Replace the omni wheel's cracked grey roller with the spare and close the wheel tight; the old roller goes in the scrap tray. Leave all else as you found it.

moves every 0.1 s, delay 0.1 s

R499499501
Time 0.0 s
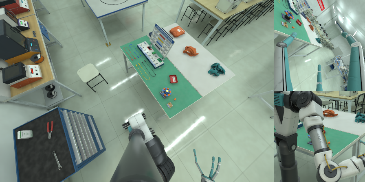C569 R643719196533507594586457473175t500404700i583548700m417548700e526715124

B500502500
B501509500
B502519500
B503529500
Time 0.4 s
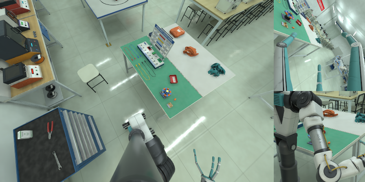C568 R642720197533507594586457473175t500404700i583548700m417548700e526715126

B503538500
B504546500
B504553500
B505559501
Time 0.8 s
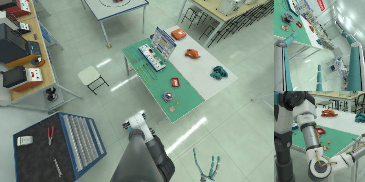C568 R641720199533507594586457473175t500404700i583548700m417548700e525715125

B506564501
B507568500
B506571500
B506573500
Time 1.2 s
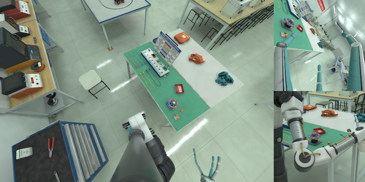C568 R642719197533507594586457473175t500404700i583548700m417548700e526715123

B506573500
B507572500
B506569501
B506565501
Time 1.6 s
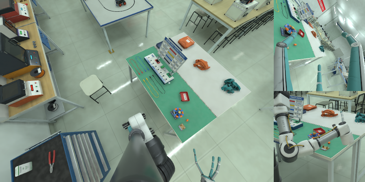C569 R643719196533507594586457473175t500404700i583548700m417548700e527715121

B505560500
B505555500
B504548500
B504540500
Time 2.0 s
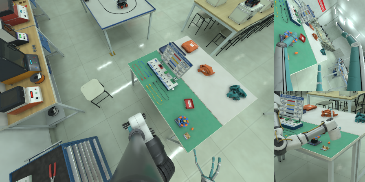C569 R644719195533507594586457473175t500404700i583548700m417548700e528715121

B503531500
B502522500
B501512500
hold
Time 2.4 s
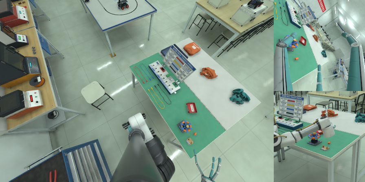C569 R644719193533507594586457473175t500404700i583548700m417548700e528715121

hold
hold
hold
hold
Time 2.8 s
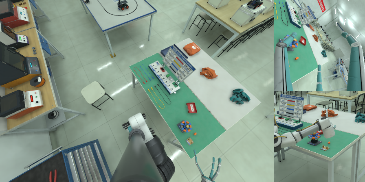C569 R644720194533507594586457473175t500404700i583548700m417548700e527715124

hold
R500501507500499501500t500505500i496498500m504498500 B500500500
R504505511501499503500t500510500i491495500m509495500
R509512520501497506500t500512500i490494500m510494500
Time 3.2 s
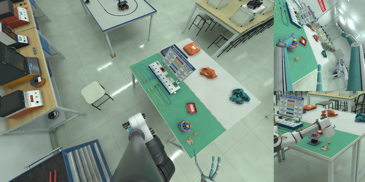C569 R643720196533507594586457473173t500407700i580546700m420546700e527715124

R514519531501495510500t500511500i491495500m509495500
R518525545500493514500t500511500i491495500m509495500
R520530556499491518500t500511500i491495500m509495500
R520533565496489521500t500511500i491495500m509495500
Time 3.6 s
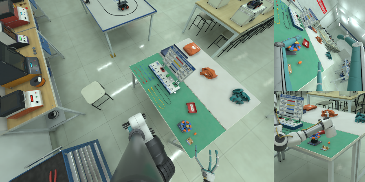C569 R647727207526509596592468478142t500423700i567539700m433539700e535715124

R519534571493488523500t500511500i491494500m509494500e574485504
R516532572488487524500t500511500i490494500m510494500
R513530570484487525500t500511500i490494500m510494500
R509525563477487526500t500511500i490495500m510495500
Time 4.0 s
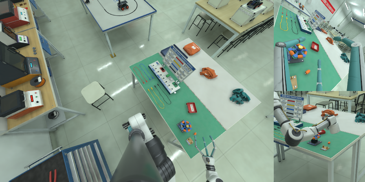C569 R652737227511519598599489491117t500436700i557533700m443533700e558712126

R505522554471489526500t500511500i490495500m510495500e574479529
R502516543463492525500t500505500e568478532
R498512535456497523500t500501500i500499500m500499500e563481539
R492508527449502519500t500502500i497498500m503498500e558480541
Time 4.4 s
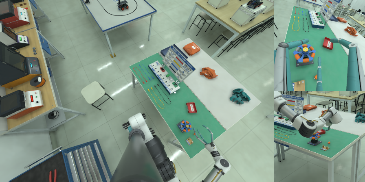C569 R652749247485551585597522504090t500449700i545526700m455526700e582705135

R485507524445507514500t500519497i477487496m523487496e552486548
R476509522445511505500t500501500i499500500m501500500
R468512523447511496500t500496500i504502500m496502500
R465515518455509488500t500491501
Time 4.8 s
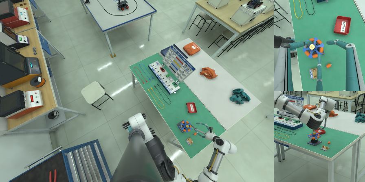C569 R646755251479588543593532480072t500456699i536521699m464521699e600700149

R467516513464506484500
R474514504475503485500
R482511499484501489500
R490507497491500494500
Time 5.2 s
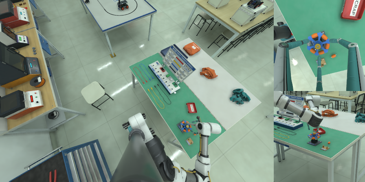C569 R638761252496600505594506466085t500451699i542524699m458524699e607703163

R495503498496500497500
hold
hold
hold
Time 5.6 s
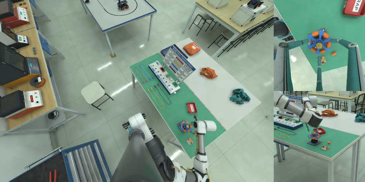C569 R637763251500600500594500466085t500451699i542524699m458524699e607704166

hold
hold
R498498501
R497498501
hold
R498498501
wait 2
R499504500t500505500i496498500m505498500
R499510499t500511500i491495500m509495500
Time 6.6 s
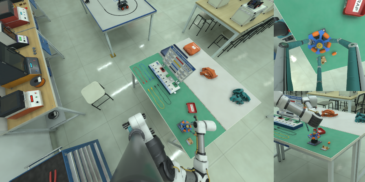C569 R636762251500600500594500466085t500451699i542524699m458524699e607704166

R499515498t500512500i490494500m510494500
R499517498t500512500i490494500m510494500
R499514499t500512500i490494500m510494500
R499510500t500511500i490494500m510494500
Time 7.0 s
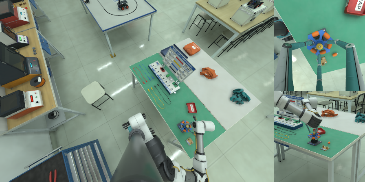C569 R636767251500600500594500466060t500465699i532518699m468518699e606705165

R498505501t500505500i496498500m504498500
Rt500503500i496498500m504498500
Rt500502499i497498499m503498499
Rt500508498i490495498m509494498
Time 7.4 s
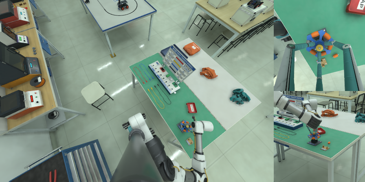C569 R636770250500600500594500466040t500475699i524514699m477514699e605706165

R499499500t500504500i497499500m503498500
Rt500507501i495497501m505497501
Rt500503501m498501501
Rt500505499i491495498m509495498
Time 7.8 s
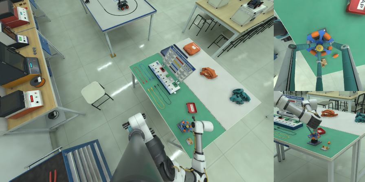C569 R637770250500600500594500466027t500481699i518511699m482510699e605706165

Rt500509496i486492494m516491494
Ri488493495m514492495
Rt500510496i486492494m515492494
Ri486493495m515492495
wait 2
R498498500500478500500
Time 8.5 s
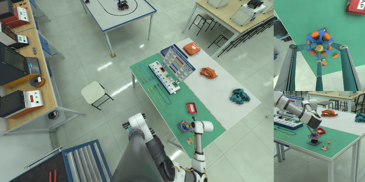C569 R637770250500600500594500466021t500484698i514508698m484509699e605706165

R498498500500457500500
R499498500500439500500
R499498500500434500500
R499498501500432500500
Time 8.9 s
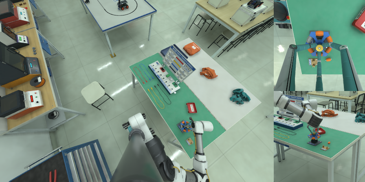C569 R636770250500600500599500512021t500484698i514508698m483509699e606704164

R499498501500432500500e509481494
R499498501500432500500i486492495m517492494
R499498501500432500500i488492495m516493494
R499498501500431500500t500512496i486491494m518492493
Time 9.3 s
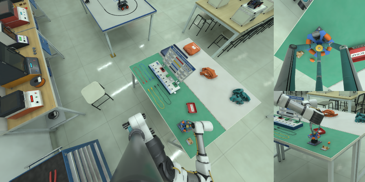C569 R636770250500600500563500578021t500483698i514507698m483508699e609698163

R499498501500431501500t500514495i483491493m520491492
R499498501500431501500t500516495i480490492m522489492
R499498501500432500500
R499498502501432500500
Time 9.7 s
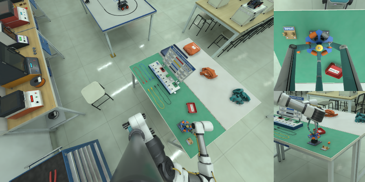C569 R636770250500600500490500599021t500483698i514507698m484508698e611694163

R499498502501432500500
R499498502500431500500
R499498502500431500500e506486499
R498498503500431500500
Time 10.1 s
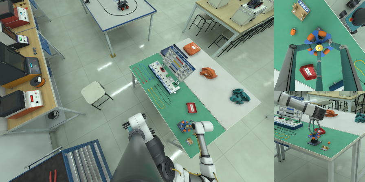C569 R636770250500600500423500563021t500483698i514507698m484508698e613690162

R498498503500432500500
R498498503500432500500
R498498502500432500500
R498498502500431500500m520488492
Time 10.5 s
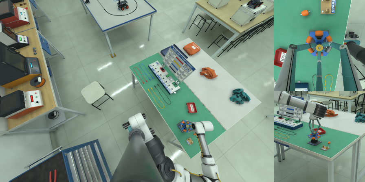C569 R636770250500600500400500491021t500483698i515506698m485508698e614686163

R497498502501431500500
R497498502501431500500
R497498502500435500500e504488499
R497498502500453500500
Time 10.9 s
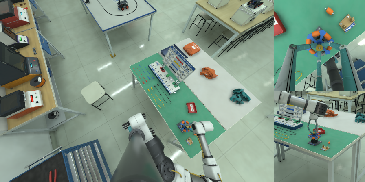C569 R636770251500600500429500430021t500484698i515507698m485508698e615683163

hold
Ri478490491m520487491
hold
hold
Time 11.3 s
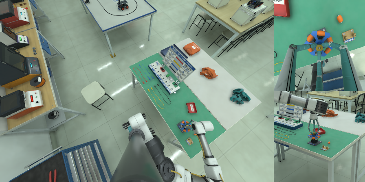C569 R636769251500600500463500407020t500484698i515507698m485508698e616681163

hold
R497498501500522500500t500507498i489495496m510493496
R497498501500544500500t500499500i500500501m500500501
R497498501500562500500i501501500m499500500
R498499501500568500500t500499500m498500500
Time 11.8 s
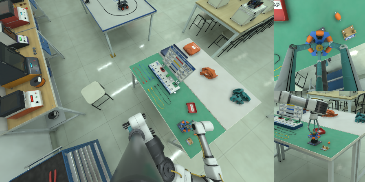C569 R636769251500600500447500415022t500483698i516507699m485509699e616681163

R498500501500569500500t500498500i500502499m498500499
R498499501500569500500t500498500i499502499m498501500
R498499500500569500500t500498500m498501500e496508498
R499499500500569500500
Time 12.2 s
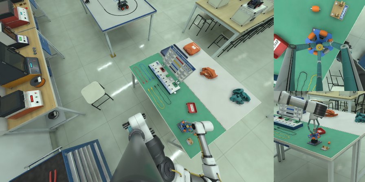C569 R636769251500600500405500468027t500481698i518508699m483509699e615685162

R499499500500569500500
R499499500500569500500i501501500
R499499501500569500500t500499500m499501500
R498499501500569500500
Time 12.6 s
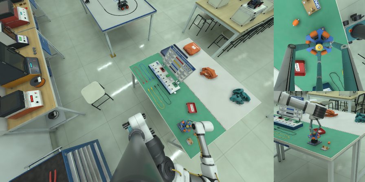C569 R636769250500600500415500553029t500479698i518510698m481510699e614688162

R498499501499569500500t500499501i501501501
R499499501500569500500t500498501i501501501m499501501
R499498500500569500500e495509500
R499499500500569500500
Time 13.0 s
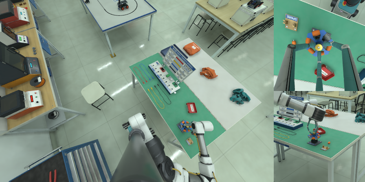C569 R637769251500600500478500597033t500477699i520511699m480511699e612693163

R498498500500569500500
R498499500500569500500
R499499501500569500500
R499499500500569500500
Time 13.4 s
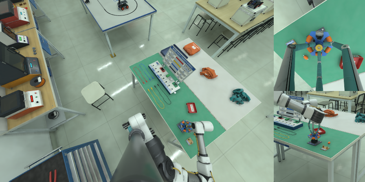C569 R637769250500600500553500585034t500477699i520511699m479512700e610697163

R499499500500569500500
R499499500499569500500t500499500e493513502
R498499501499569500500
R498499501500569500500
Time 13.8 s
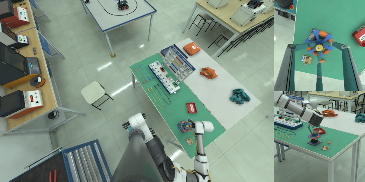C569 R637769250500600500598500522034t500477699i520511700m479512700e607702164

R498499501500568499500
R499498500500568499500
R499498501500569500500
R499499500499566500500e489517506
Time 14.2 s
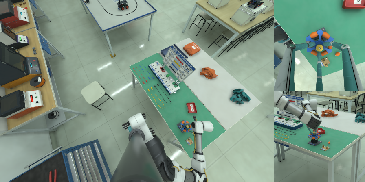C569 R636769251500600500589500455035t500476699i520511699m479512700e604708166

R498500501500547500500
R499499500499526500500
hold
Rt500502500i497499500m503498500
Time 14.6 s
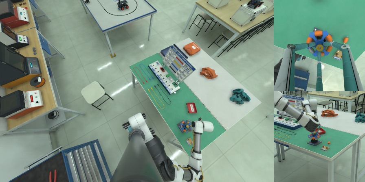C569 R637769250500600500540500408035t500476699i520511700m479512700e601712167

Rt500508500i493496500m508496500
Rt500504500i499499500m502499500
R498499500t500506499i492496498m508496498
Rt500510496i485491494m515491494
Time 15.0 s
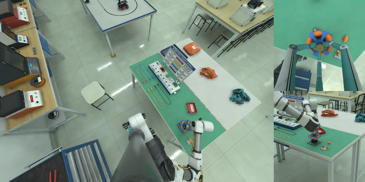C569 R637769250499600500538500407025t500482699i517509700m483510700e601712168

Rt500517494i476486490m524486490
R498499501500496499500i476487490m523487490
R499498501500477499500
R499498501500456500500t500514495
R499498501500439500500i477486490m523489491
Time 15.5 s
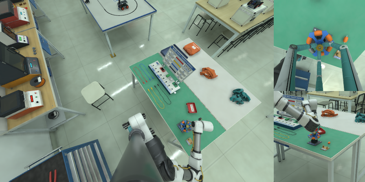C569 R637770250500600500544500410021t500484698i515509699m485507699e601712167

R499498501501432500500t500508497i485489494m517495494
R499498500501430500500i486489494m518496494
R499498501501429500500
R499498501500429500500t500511497i484488493m521494493e511479493
